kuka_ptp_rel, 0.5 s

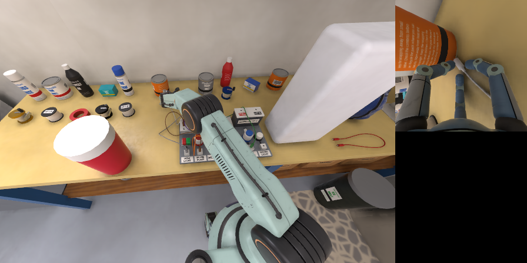R joints -28 66 55 -75 13 -98, 773 360 17, 77 19 -62, -60 -14 -79, 24, tips 0 -22 146, 18 7 145, -18 7 145. Torso joints 317. Base. Head -5 55. Camera 39 203 639, 57 -5 -82, -9 -100 0

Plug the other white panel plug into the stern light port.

PTP_REL {A1 -0.01, A2 -0.23, A3 0.45, A4 -1.06, A5 -0.07, A6 1.09}
GRIP(7.8)
SET_thumb({thumb_x 0.0, thumb_y 2.0, thumb_z 0.0})
SET_index({index_x -7.7, index_y -4.7, index_z -3.0})
SET_middle({middle_x 8.5, middle_y -4.7, middle_z -3.0})
